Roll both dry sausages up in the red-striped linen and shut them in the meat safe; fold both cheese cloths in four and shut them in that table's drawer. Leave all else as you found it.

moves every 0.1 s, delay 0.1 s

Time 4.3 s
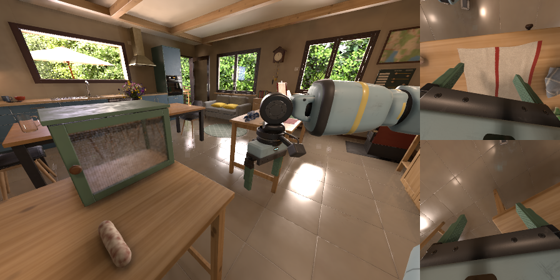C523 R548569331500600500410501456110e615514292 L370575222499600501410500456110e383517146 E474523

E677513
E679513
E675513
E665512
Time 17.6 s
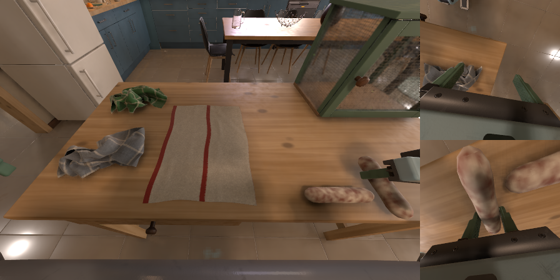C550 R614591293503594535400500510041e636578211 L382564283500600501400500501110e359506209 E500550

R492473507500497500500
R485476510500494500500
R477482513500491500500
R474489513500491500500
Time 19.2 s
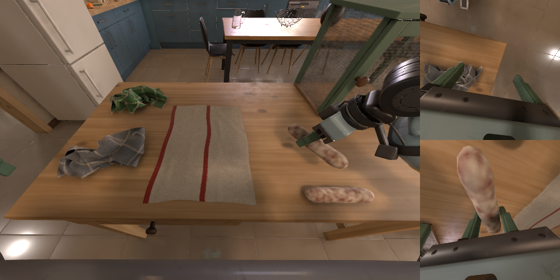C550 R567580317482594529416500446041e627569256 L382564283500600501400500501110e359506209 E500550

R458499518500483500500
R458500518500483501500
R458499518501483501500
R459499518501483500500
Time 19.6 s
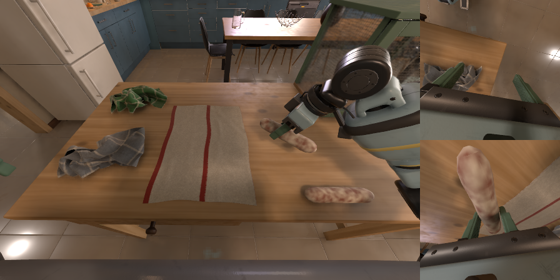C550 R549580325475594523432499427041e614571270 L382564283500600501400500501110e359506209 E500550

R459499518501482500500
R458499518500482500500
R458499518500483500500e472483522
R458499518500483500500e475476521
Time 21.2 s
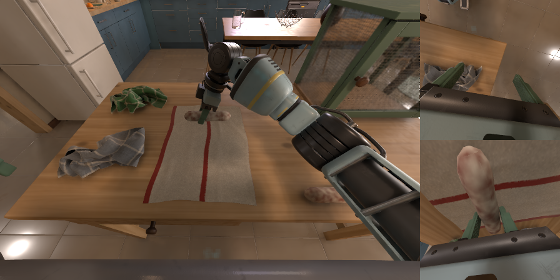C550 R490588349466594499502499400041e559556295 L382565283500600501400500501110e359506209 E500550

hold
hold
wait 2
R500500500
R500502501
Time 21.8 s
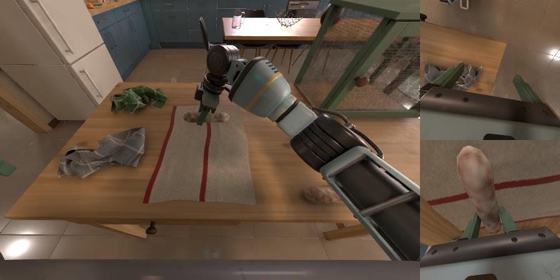C550 R489589349466594499501500400041e559557295 L382564283500600501400500501110e359506209 E500550

R500504501
R500506501
R501508501
R501509502501500501500
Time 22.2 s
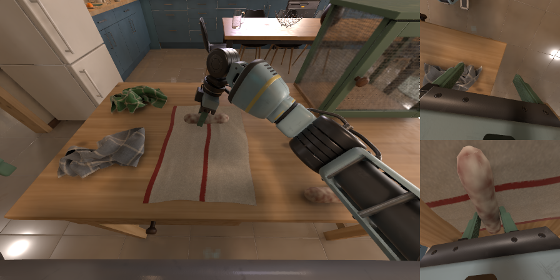C550 R489591349466594499502499400041e558558295 L382564283500600501400500501110e359506209 E500550

R501508502
R500507501
R500505501
R500503500
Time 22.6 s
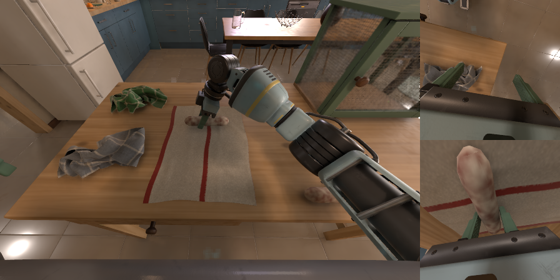C550 R490595350465594500502500400041e559560294 L382564283500600501400500501110e359506209 E500550

hold
hold
hold
R500500500500501500520
hold
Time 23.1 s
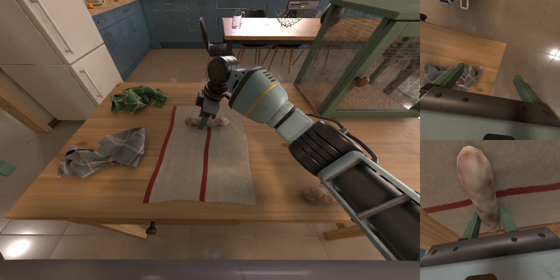C550 R490595350465594500502500400041e559560294 L382564283500600501400500501110e359506209 E500550

hold
hold
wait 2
R501497500
R502494500500500500503
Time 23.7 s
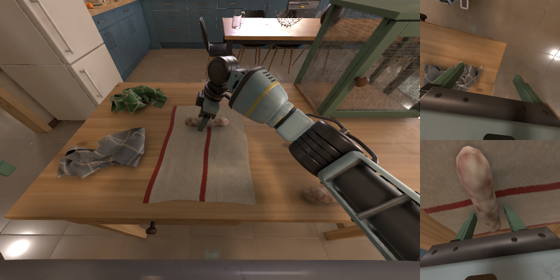C550 R490595350465594500501500400061e559561294 L382564283500600501400500501110e359506209 E500550

R503488500
R504483500
R505479499500499499500
R507477498500499499504
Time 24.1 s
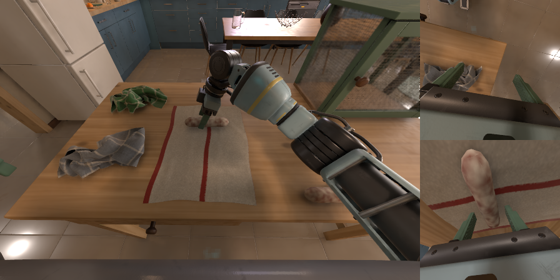C550 R491590350465594500501500400064e560558294 L382564283500600501400500501110e359506209 E500550

R512478494
R517482490499500500500
R524486484e529502498
R530490479e536506496
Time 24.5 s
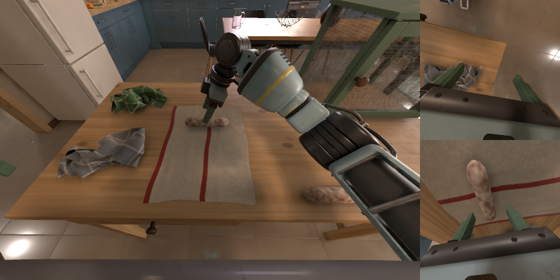C550 R496581348466594500501500400068e564556295 L382565283500600501400500501110e359507209 E500550

R535494474e541511492
R537496472500500500503e542512489
R539497471500500500503e546506486
R540497470499499500500e548499484
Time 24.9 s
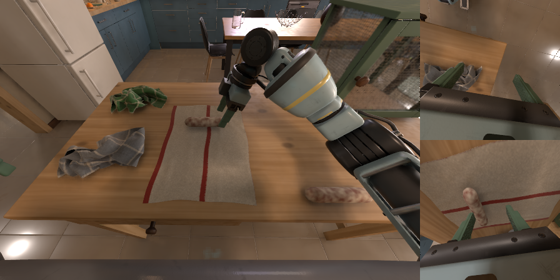C550 R510578337466594500501501400071e582559292 L382564283500600501400500501110e359506209 E500550

R540497470e545500482
R539497471e541502480
R539497471e544494476
R539497471e544491473
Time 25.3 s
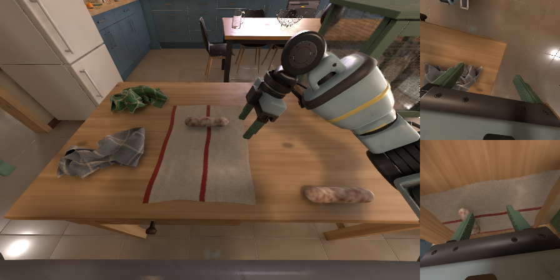C550 R527576324466594500501501400071e601560284 L382564283500600501400500501110e359506209 E500550

R539497470
R539497470
R539496471
R539496471499500500503
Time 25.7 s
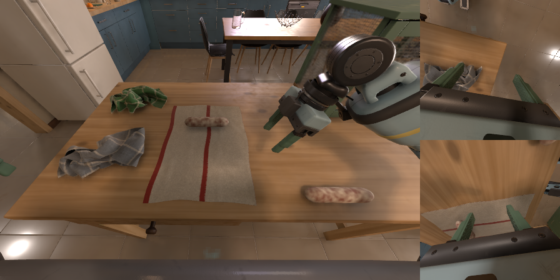C550 R544575312466594500501501400071e619558272 L382564283500600501400500501110e359506209 E500550

R539497471
R539497471
R539497471
R537498472
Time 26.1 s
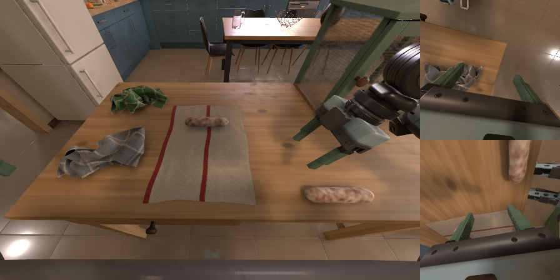C550 R561573299466594500501500400074e633555254 L382564283500600501400500501110e359506209 E500550

R533501475
R529505478
R524509482
R520512484
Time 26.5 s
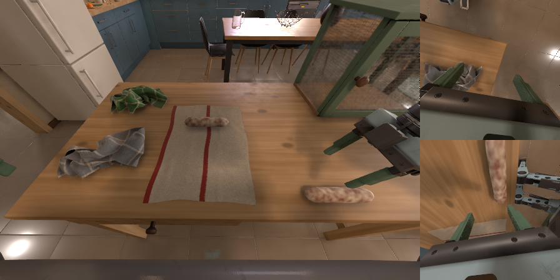C550 R575574288466594499501500400074e642547234 L382564283500600501400500501110e359506209 E500550

R515513487
R512512490
R508509494
R505506496
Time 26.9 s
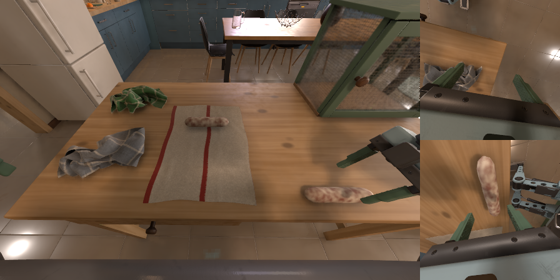C550 R582579282466594499502500400074e645539220 L382564283500600501400500501110e359506209 E500550

R503503498
hold
hold
hold
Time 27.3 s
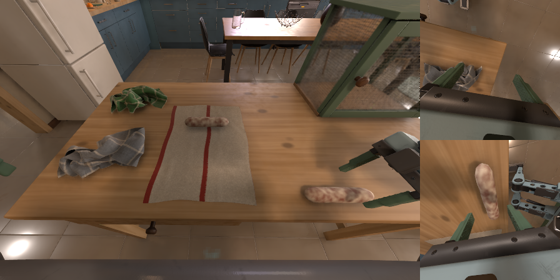C550 R584581281466594499502500400074e645537218 L382564283500600501400500501110e359506209 E500550

R500502500
R499504500
R499508499
R498511499500500500497
R498514499
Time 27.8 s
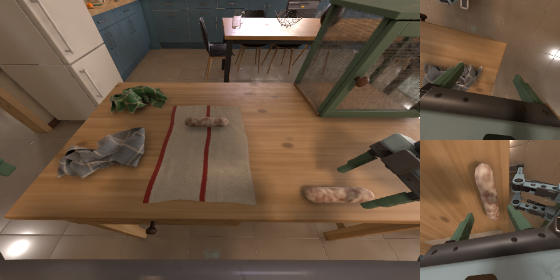C550 R583582281466594499502500400074e645537218 L382564283500600501400500501110e359506209 E500550

R498517499
R498518499500501500500
R497517499501501500497
R497516499
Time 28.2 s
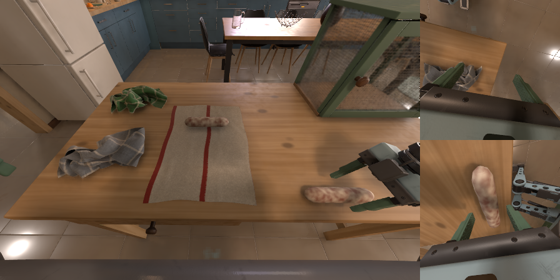C550 R582589281466594499501500400071e645537218 L382564283500600501400500501110e359506209 E500550

R498513499
R499509499
R500505500
R500502500
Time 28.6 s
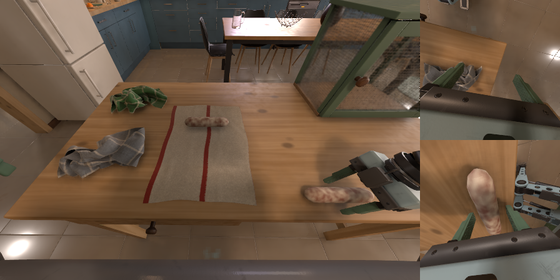C550 R581595280466594500501500400068e645538218 L382564283500600501400500501110e359506209 E500550

hold
hold
R500500500500500500493
hold
R500500500500500500493
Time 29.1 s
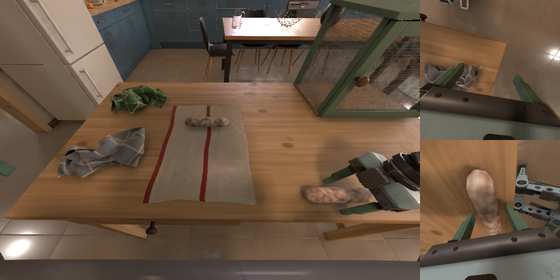C550 R582596280466594500501500400063e645538218 L382564283500600501400500501110e359506209 E500550

hold
R500500500500500500493
hold
R500500500500500500493
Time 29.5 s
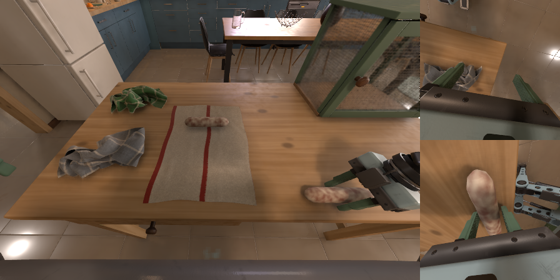C550 R582596280466594500501500400049e645538218 L382564283500600501400500501110e359506209 E500550

hold
R500500500500500500493
hold
hold
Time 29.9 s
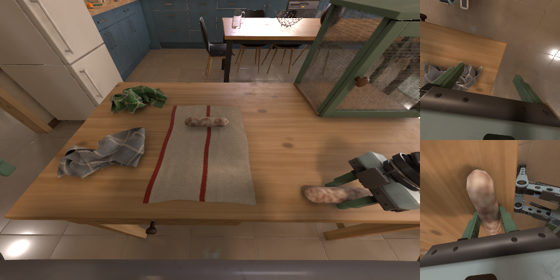C550 R582596280466594500501500400042e645538218 L382564283500600501400500501110e359506209 E500550

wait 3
R499496501
R499491501
R498484502
R496480503
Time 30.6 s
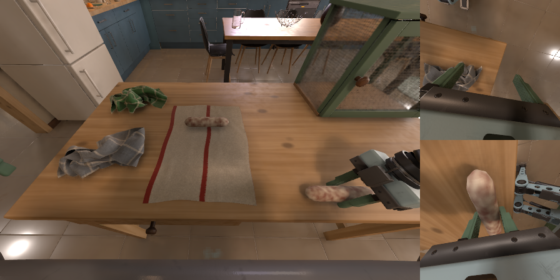C550 R581593281466594500501500400041e645538218 L382564283500600501400500501110e359506209 E500550

R490477507
R483479512
R474485517e492528541
R467491522e486531551
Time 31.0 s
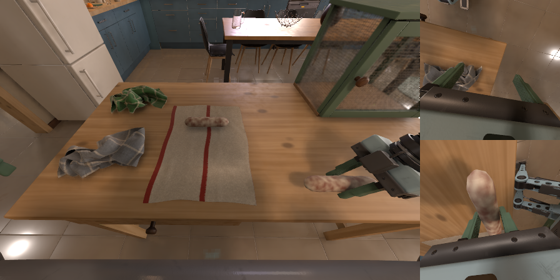C550 R576584285466594500501501400041e644543224 L382564283500600501400500501110e359506209 E500550

R462495525e480530555
R459497526e475526555
R458498526
R458498527
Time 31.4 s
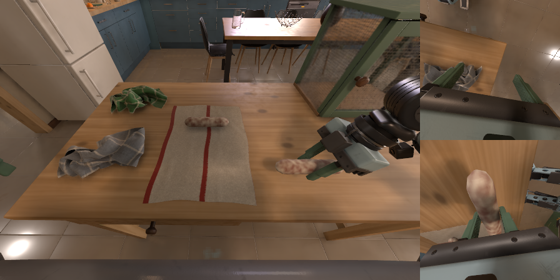C550 R559582295466594500501500400041e636555247 L382564283500600501400500500110e359506209 E500550

R458498527
R458498527
R458498527500500501500
R458498526
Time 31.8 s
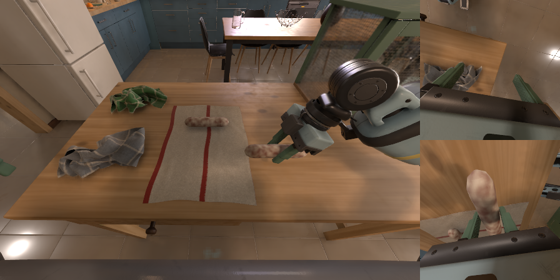C550 R541582307466594500501500400041e621561267 L382564283500600501400500501110e359506209 E500550

R458498526
R458498527
R458498527
R458498527
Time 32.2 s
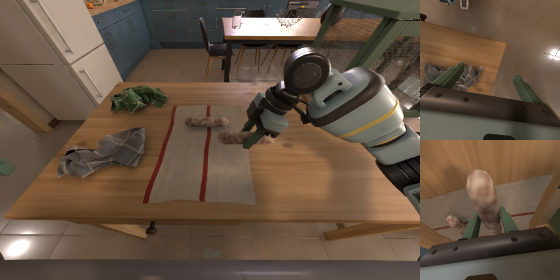C550 R523581319466594499501499400041e604562282 L382564283500600501400500501110e359506209 E500550

R459498527e461490520
R460499526
R464502523
R468505519
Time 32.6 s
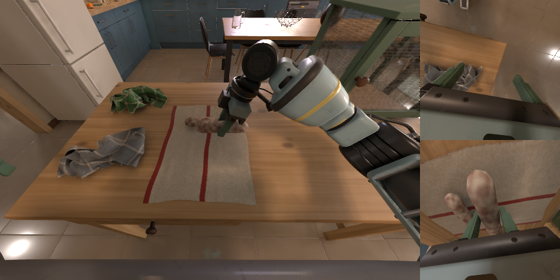C550 R505581330466594499501499400041e586559291 L382564283500600501400500500110e359506209 E500550

R475508515
R482508511
R489507507
R494505504
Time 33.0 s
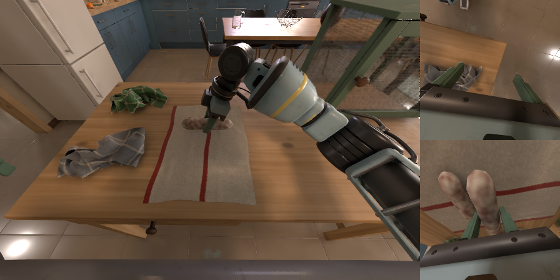C550 R495585335466594500501500400041e574558294 L382564283500600501400500501110e359506209 E500550

hold
hold
R500499500
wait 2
R500501500
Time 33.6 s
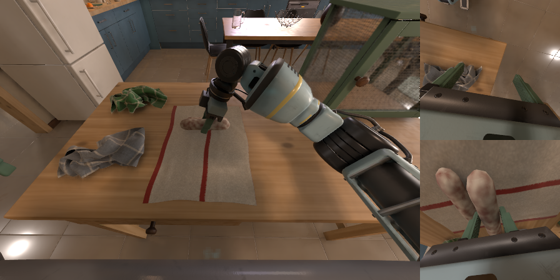C550 R494586336466594500501500400041e572558294 L382564283500600501400500501110e359506209 E500550

R501502500
R501504500
R501506500
R500509500
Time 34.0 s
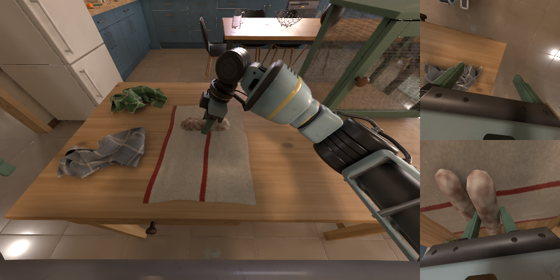C550 R494587336466594500501500400041e573559294 L382564283500600501400500501110e359506209 E500550

R501511500
R501511500
R501510500
R501509499
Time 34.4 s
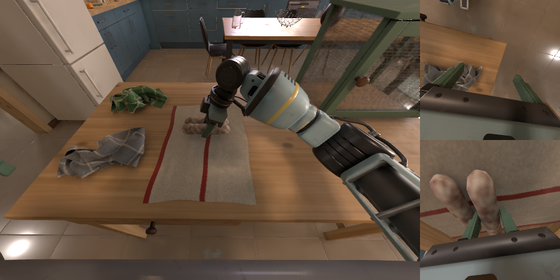C550 R494592336465594500501500400041e573561293 L382564283500600501400500501110e359506209 E500550

R501508499
R500505500
R500503500
R500501500
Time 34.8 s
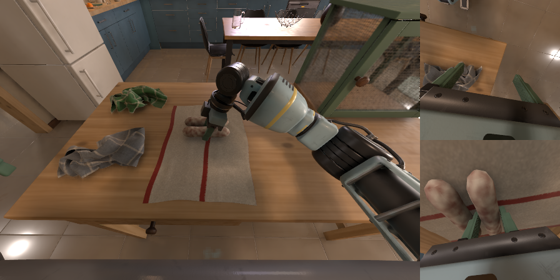C550 R494595336465594500501500400041e574563292 L382564283500600501400500501110e359506209 E500550

hold
R500499500499500500500
hold
hold
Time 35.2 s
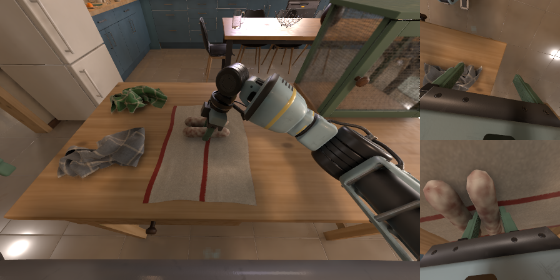C550 R494595336466594499501499400041e574563292 L382564283500600501400500501110e359506209 E500550

R500500500500500500510
R500500500500500500507
hold
hold
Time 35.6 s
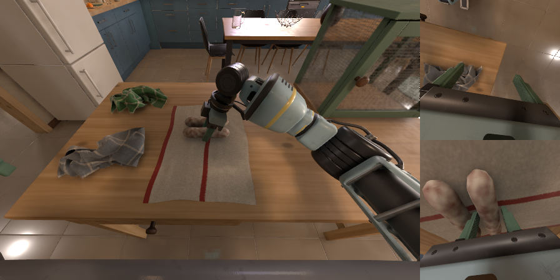C550 R494595336466594499501499400048e573563292 L382564283500600501400500501110e359506209 E500550

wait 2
R500498500
R501495500
R501491500
R502488500
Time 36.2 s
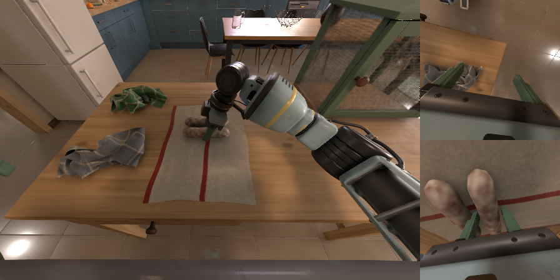C550 R495594336466594499501499400048e573563292 L382564283500600501400500501110e359506209 E500550

R502485500
R502483500
R502483500
R502486500
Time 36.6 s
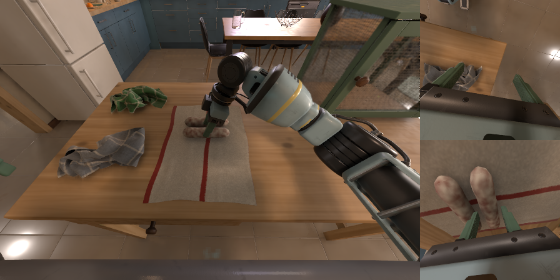C550 R495588336466594499501499400048e574560293 L382564283500600501400500501110e359506209 E500550

R501491500
R501494500
R500496500
hold
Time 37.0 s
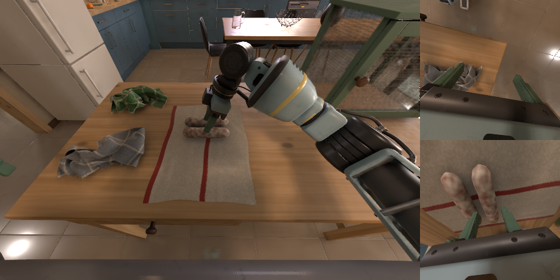C550 R496584336466594499501499400048e574558294 L382564283500600501400500501110e359506209 E500550

hold
hold
R500500496
R500501492500500500494e506499499
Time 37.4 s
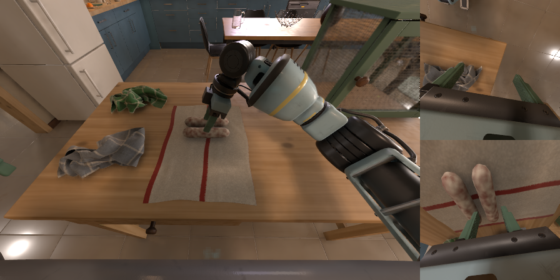C550 R496583336466594499501499400048e574558294 L382564283500600501400500501110e359506209 E500550

R500501487
R500501482500500500493
R500504478500500500493
R499507477
